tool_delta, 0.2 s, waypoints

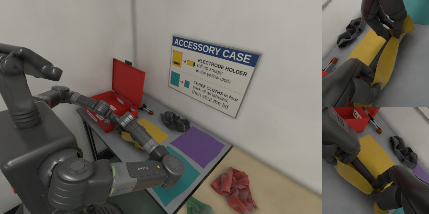R -119 682 670, -8 99 -8, 43 11 89, 0, tips 14 48 121, 22 53 125, 4 57 125, -13 51 122, -28 52 109. L -218 718 752, -6 100 -6, -94 -7 -35, 0, tips 16 -44 121, 20 -57 125, 3 -54 124, -13 -51 122, -27 -53 109. Base. Camera 1559, 3 55 83, 100 -5 0

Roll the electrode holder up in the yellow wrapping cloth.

R494510495500500500500t506527484i497482492m500490495r500501500l500501500 L495494490500500500500t501488495i500513495m500503498r500500500l500498500 B501500500
